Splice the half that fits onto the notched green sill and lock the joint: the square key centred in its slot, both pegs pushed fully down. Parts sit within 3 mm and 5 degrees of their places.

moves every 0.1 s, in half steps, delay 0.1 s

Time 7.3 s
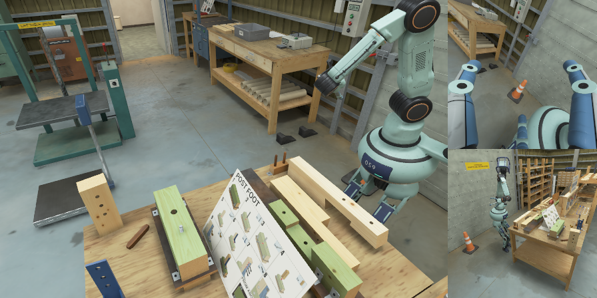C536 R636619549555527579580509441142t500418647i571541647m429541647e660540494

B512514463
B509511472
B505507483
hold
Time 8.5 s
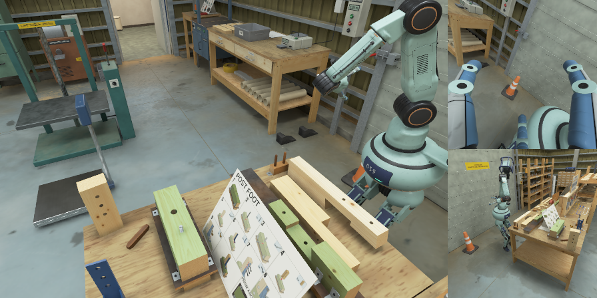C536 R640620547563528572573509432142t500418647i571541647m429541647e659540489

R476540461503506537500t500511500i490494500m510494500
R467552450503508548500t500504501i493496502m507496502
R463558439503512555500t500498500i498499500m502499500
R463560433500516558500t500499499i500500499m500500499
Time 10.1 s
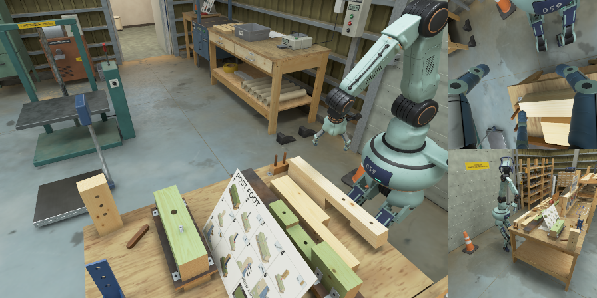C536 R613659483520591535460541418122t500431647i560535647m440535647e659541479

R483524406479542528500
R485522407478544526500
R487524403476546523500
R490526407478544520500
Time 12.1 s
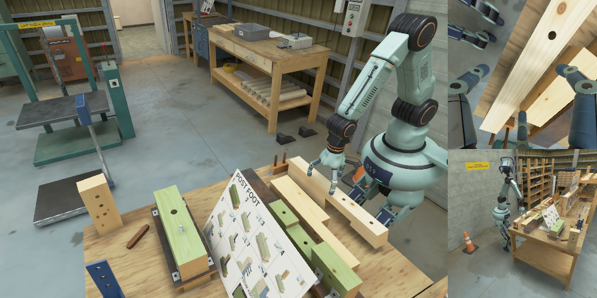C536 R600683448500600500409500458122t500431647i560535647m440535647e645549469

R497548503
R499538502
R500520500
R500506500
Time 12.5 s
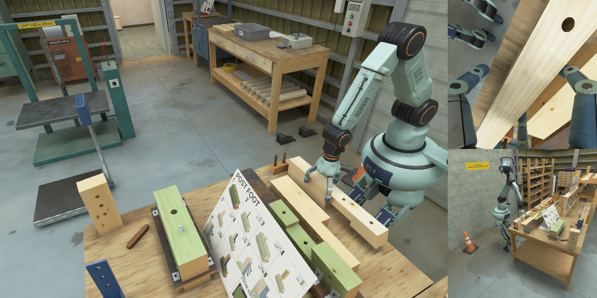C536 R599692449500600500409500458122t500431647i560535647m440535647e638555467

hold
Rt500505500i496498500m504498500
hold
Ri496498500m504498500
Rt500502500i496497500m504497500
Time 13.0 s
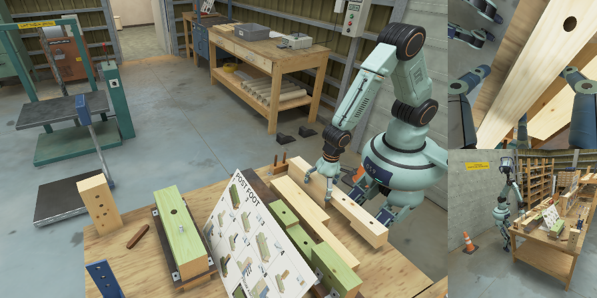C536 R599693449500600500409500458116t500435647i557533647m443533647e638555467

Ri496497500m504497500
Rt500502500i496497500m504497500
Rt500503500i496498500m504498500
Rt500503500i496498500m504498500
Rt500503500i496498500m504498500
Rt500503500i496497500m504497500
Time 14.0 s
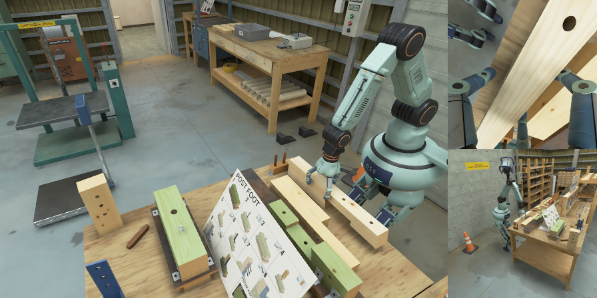C536 R599693449500600500409500458096t500443647i548528647m452528647e638555467

Rt500499500i500499500
Rt500503500i494495500m507496500
Rt500510500i485490499m516490499
Rt500518498i476485496m525485496
Rt500516498i477485495m522486496
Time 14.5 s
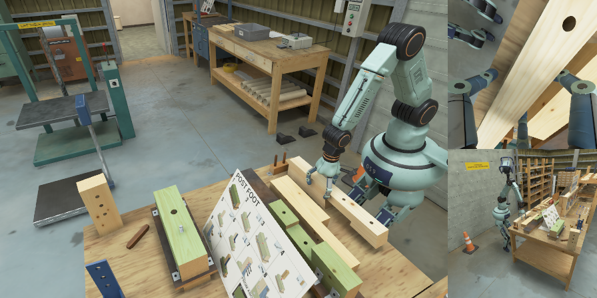C536 R599693449500600500409500458087t500448647i543526647m456527647e638555467

Rt500522495i476485492m523485493
Rt500524494i483485494
Rt500526494i488485495m512485495
Rt500524494i494484496m507484496
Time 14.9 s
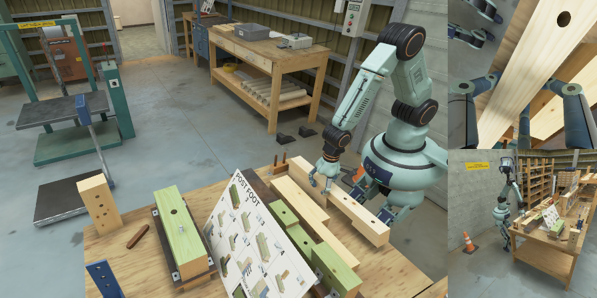C536 R599693449500600500409500458055t500455646i522520644m477520644e638555467

Rt500524495i494482496m505483496
Ri495481496m505482496
R500496500
R502484501i496481496m504482496
R502466501
R498440499i497482496m503483496
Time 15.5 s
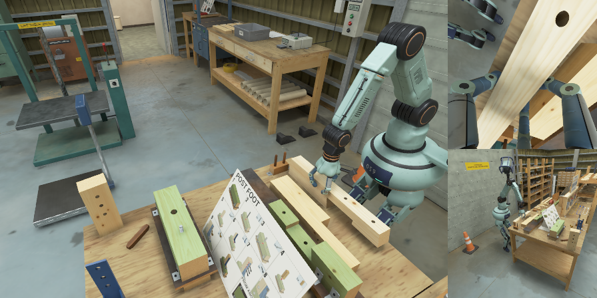C536 R599692449500600500409500458054t500453647i522518644m477518644e638554467

R498416499i498482496m502483497
R498404499
R496398500i499482496m500483497
R489398500
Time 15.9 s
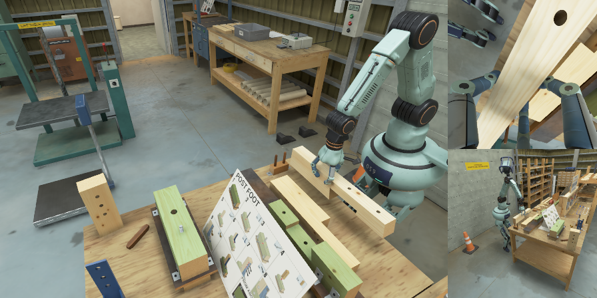C536 R599676449499600500409499458054t500452647i523517645m477517645e649547472

R477404500
R449424498
R424450498501500496500
R408476496
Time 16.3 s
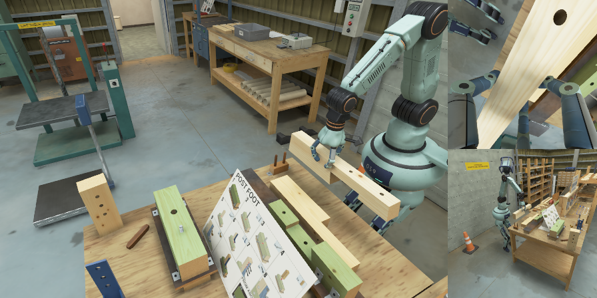C536 R593657449499600499409499458055t500452647i523517645m476517645e656542476

R403492496
R405502497
R410508496500502500500
R426524498
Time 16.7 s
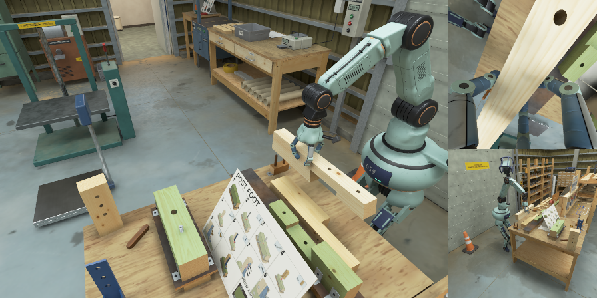C536 R572654448501600500409501458055t500452647i523517645m476517645e643550473

R447536500500500500500
R473536498
R490530498
R500516500
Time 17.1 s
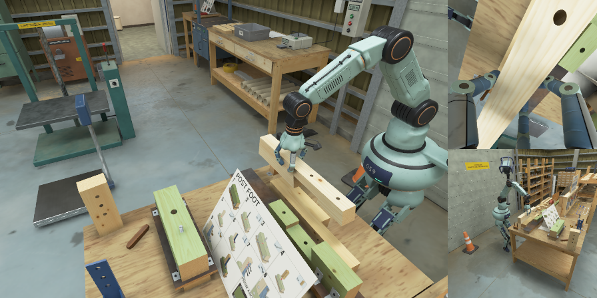C536 R560662447502600500409502458055t500452647i523517645m476517645e632559470

hold
hold
R500494500
R500494500501500498500
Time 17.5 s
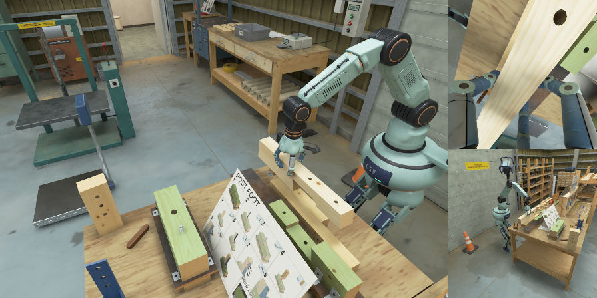C536 R560664447502600500409501458055t500452647i523517645m476517645e631559470

hold
hold
R484496492
R465498485
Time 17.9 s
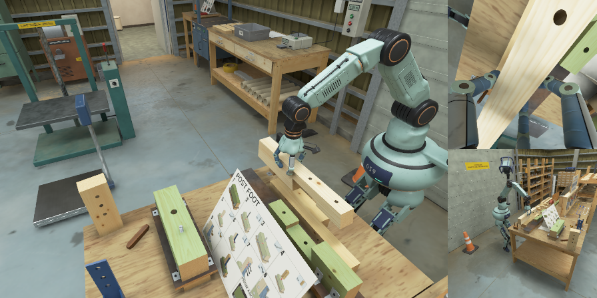C536 R560664447502600500409502458055t500452647i523517645m476517645e630560470

R443500475t500527493i500483497m499483497
R426500469500502500500
R421502466
R423504465500502500500
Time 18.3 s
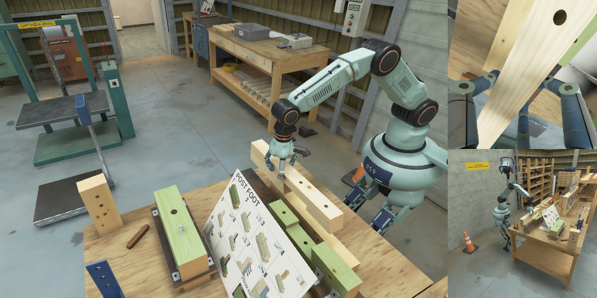C536 R548665442502600500409502459055t500452647i523516645m476517645e622569467

R441514470
R458528474i487489492m513490493
R482536480
R499538487
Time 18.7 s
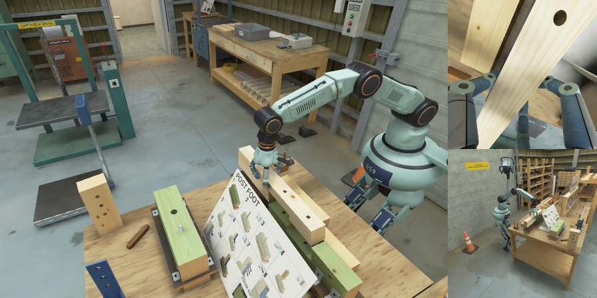C536 R534669436503600500409503460054t500452647i522517645m476517645e612586462

R506536489i491486494m509487494
R506532489t500525494i491487495m509488495
R507522488
R507510486
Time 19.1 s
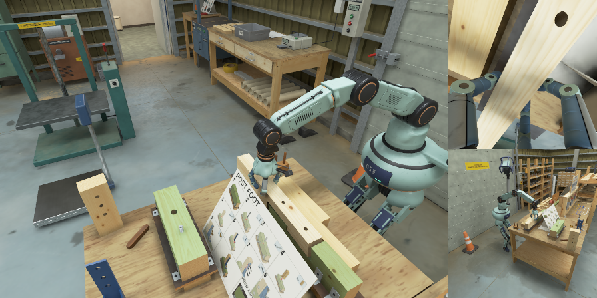C536 R534678433502600500409502460051t500454647i519519643m480519643e611590461

R507500486
R507500486
hold
Ri494486496m507488496
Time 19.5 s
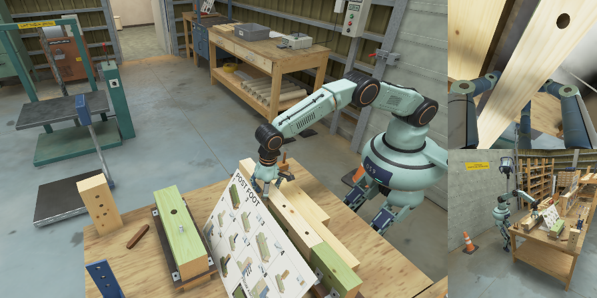C536 R536680430502600500409502460050t500454647i517519643m481519643e611591459

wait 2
R501496503
R499494508
R497490509i495485495m506487496
R496486511
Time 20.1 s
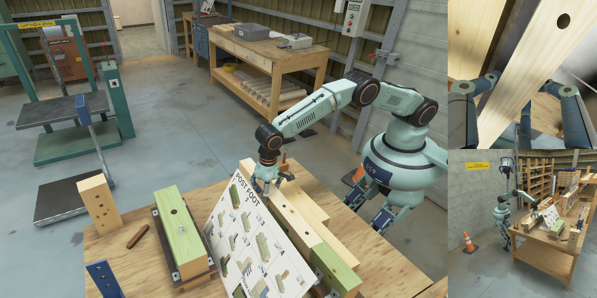C536 R536680430502600500409502459050t500454647i517519643m482519643e611590459

R497486508
hold
hold
hold
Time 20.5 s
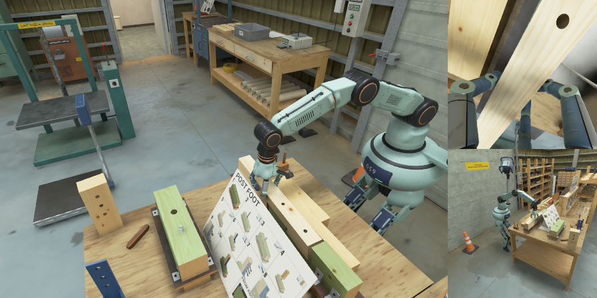C536 R535678432502600500409502460050t500454647i517519643m482519643e611590460

Ri494484495m505487496
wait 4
R502494501
Ri495483495m505486496
hold
hold
R503498499499500497500
R505500498497498497500
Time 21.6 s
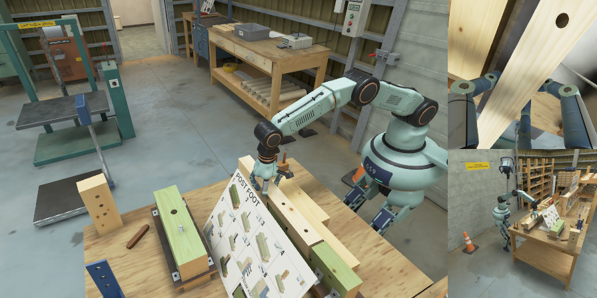C536 R535678432502600500409502460050t500454647i518519643m482518643e611590460

R506502496
R504502495498498499500
R505502491
R505498491
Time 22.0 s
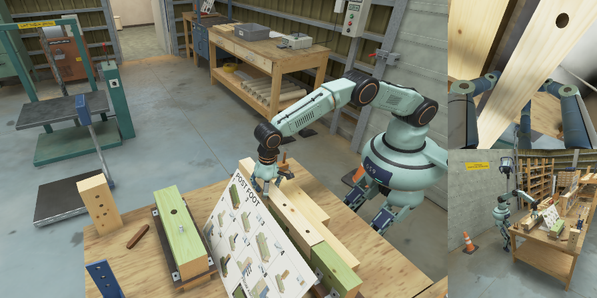C536 R536680431503600498409502458050t500454647i518519643m482518643e611590460

hold
Ri495482495m504486497
hold
R503498497
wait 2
R503502497500500500500t500513498i496494498m503495498
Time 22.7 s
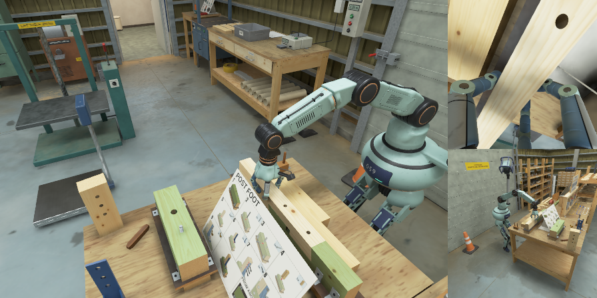C536 R536680430503600498409502458049t500453647i517518643m481518643e611590460

Rt500501500i500500501m501500500
Rt500498500i502501500m498501500
Rt500496500i504501500m496501500
Rt500490500i518506502m483507502
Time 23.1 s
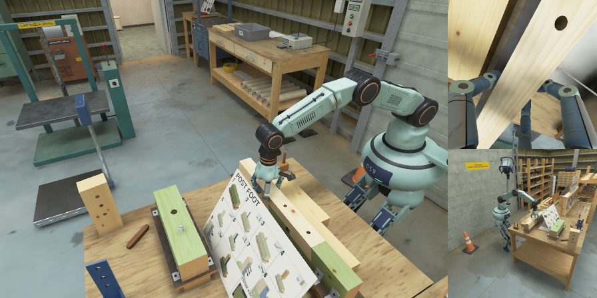C536 R536680430502600498409501458053t500451647i517520643m480520644e612590460

Rt500483499i531513502m471512502
Rt500490500i530509502m474509502
Rt500500499i517503501m485503501
Rt500508500i505498500m496499500
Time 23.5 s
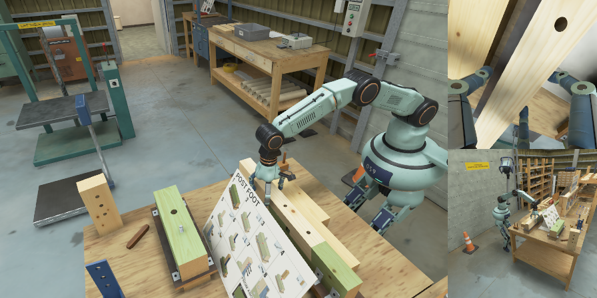C536 R537680430503600498409502458099t500437647i546530646m454529646e611590460

hold
Rm500499500
hold
hold
R500486500
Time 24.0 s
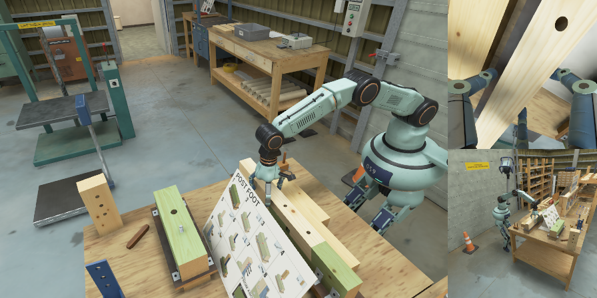C536 R536680430503600498409502458095t500445647i548528646m452528646e611590460

R500468500
R500448500499500502500
R500436500499500504500
R502432501495500513500
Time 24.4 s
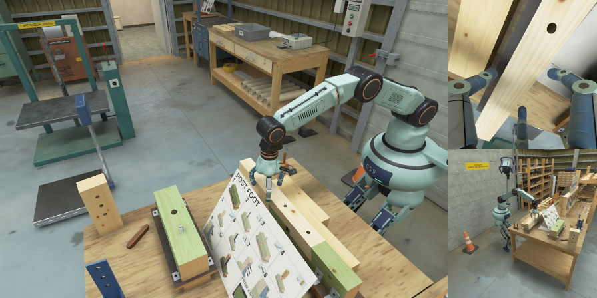C536 R536672430502600498409501458095t500445647i548528646m452527646e613587460

R502434501494500523500
R502442501492500527500
R502452501491500529500
R502460501490500528500
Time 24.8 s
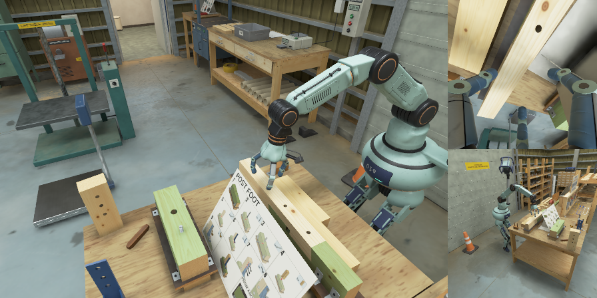C536 R536660430487599494410486458095t500445647i548528646m452527646e621572463

R504466501491500524500
R502474501493502519500
R500484500495500513500
R500492500
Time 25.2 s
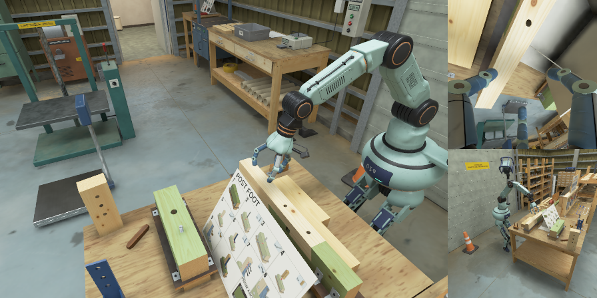C536 R536652430468594487415466461095t500445647i548528646m452527646e630561466

R500498500499500502500
hold
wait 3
R500502500
hold
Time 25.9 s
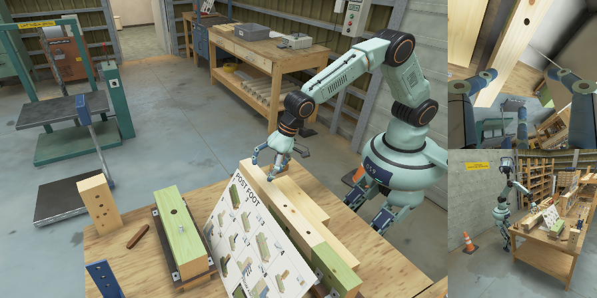C536 R536651430467593486415464461095t500445647i548528646m452527646e632560467

hold
R498500499
hold
hold
B500499498
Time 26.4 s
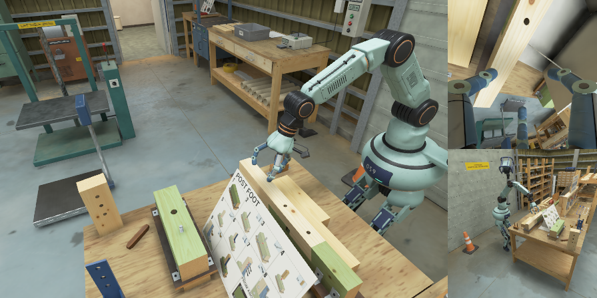C536 R536652430467593486415464461095t500445647i548528646m452527646e631560467

B500496491
B501492481
B501488470
B501484460
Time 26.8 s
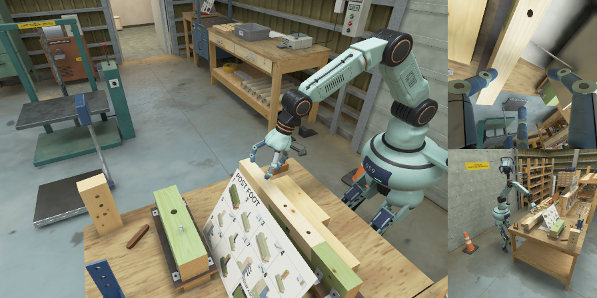C536 R534651435466593488414464463095t500445647i548528646m452527646e630560470

B502480451
B502477444
B502474437
B501472431
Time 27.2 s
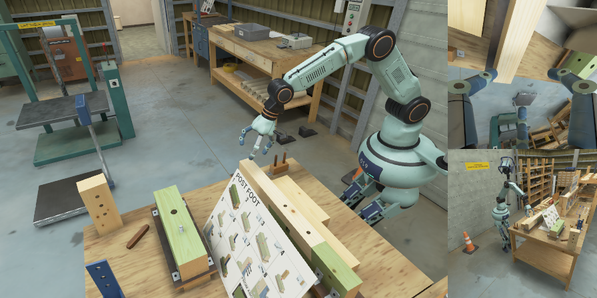C536 R526651460465593492411464473095t500445647i548528646m452527646e624560485

B501470427
B501469423
B502468422
B502468420
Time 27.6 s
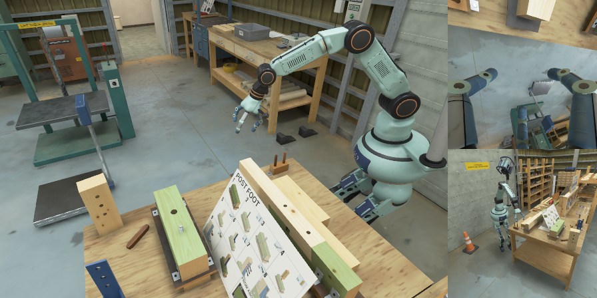C536 R518652513464593500407464496095t500445647i548528646m452527646e620560511

B501468421
B501469423
B501470427
B502472432
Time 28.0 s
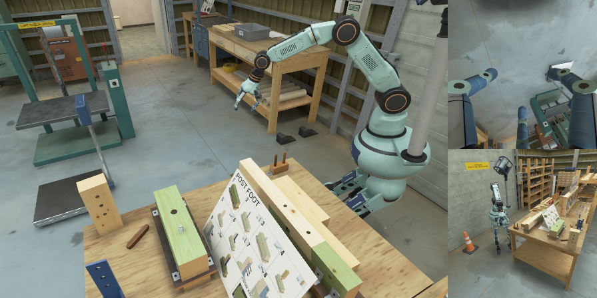C536 R524652565465593509408464518095t500445647i548528646m452527646e622560538

B502475438
B501478445
B501481453
B501485463
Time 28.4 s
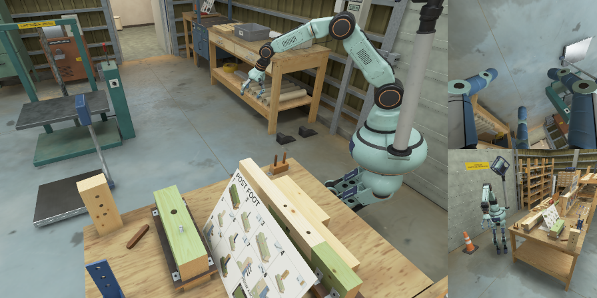C536 R537652604467593515414464535095t500445647i548528646m452527646e629560560

B501489472
B501493482
R501500498
B503498502
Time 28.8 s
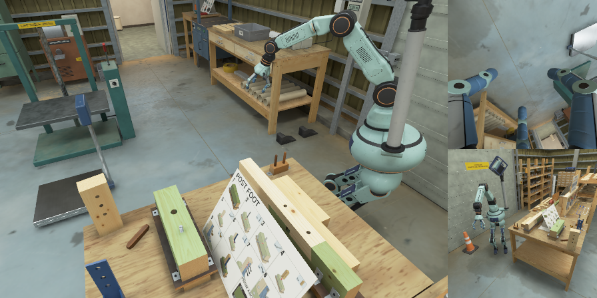C536 R545652622469593518417464543095t500445647i548528646m452527646e633560569

B507496509
B513492516
B518488523
B524485529
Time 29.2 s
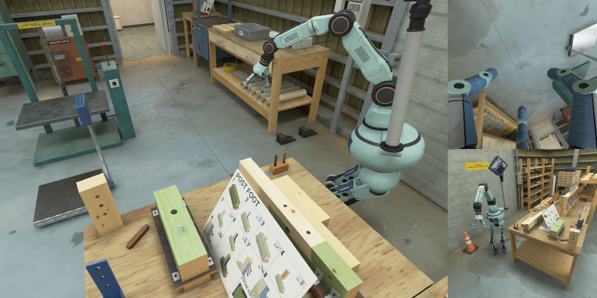C536 R542651621468593518416464541095t500445647i548528646m452527646e631560571

B529482535
B533480542
B538477548
B543475554
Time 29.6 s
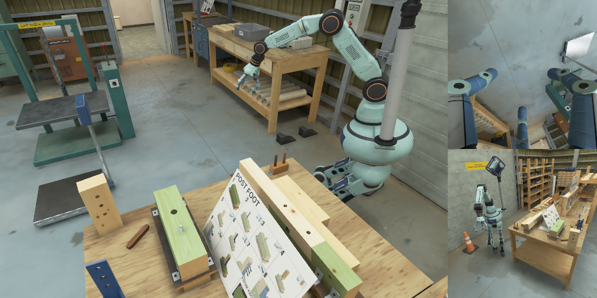C536 R527652619467593514412464532095t500445647i548528646m452527646e621560577

B547473558
B550471562
B554469566
B557468570
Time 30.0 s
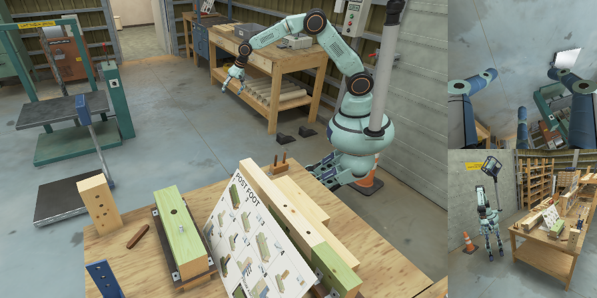C536 R504652610465593508408464516095t500445647i548528646m452527646e603560586

B559467572
B559467573
B560466575
B562465576
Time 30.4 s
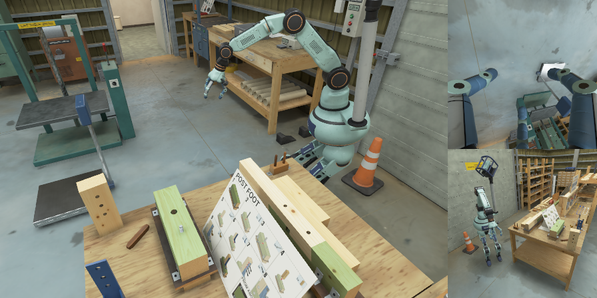C536 R477652595464593500407464496095t500445647i548528646m452527646e579560592

B562465576
B562466576
B561467575
B559467573
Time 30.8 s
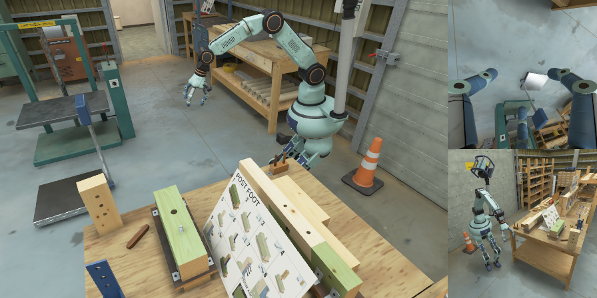C536 R453652572465593492410464475095t500445647i548528646m452527646e553560593

B556468570
B554469567
B551471562
B548472559
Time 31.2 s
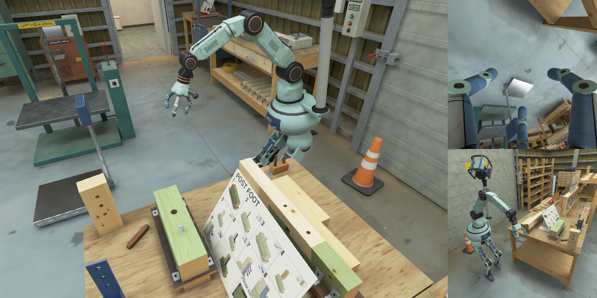C536 R436652546468593485418464456095t500445647i548528646m452527646e529560588

B544474555
B539477549
B534479544
B530482538
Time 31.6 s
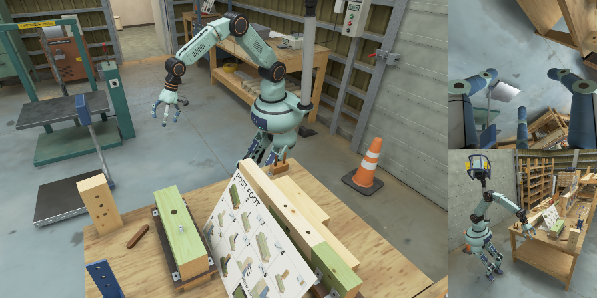C536 R426652524471593480426464443095t500445647i548528646m452527646e511560581

B525485531
B520488525
B514491518
B508494511
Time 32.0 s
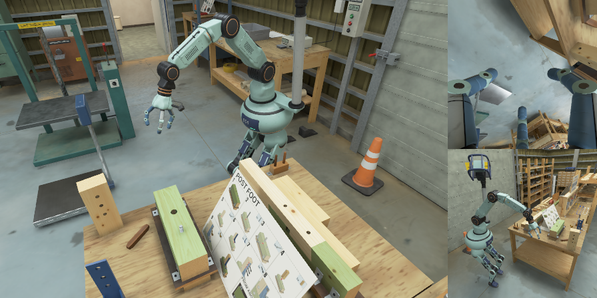C536 R422652510473593477432464436095t500445647i548528646m452527646e501560575

B504497505
B510497503
B524494504
B538491508
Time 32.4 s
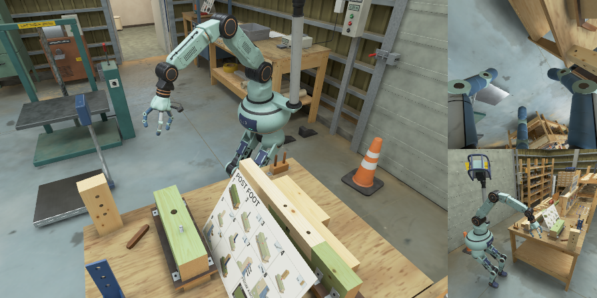C536 R422651506473593476434464434095t500445647i548528646m452527646e498560573

B547489510
B548488510
B540490508
B527493506
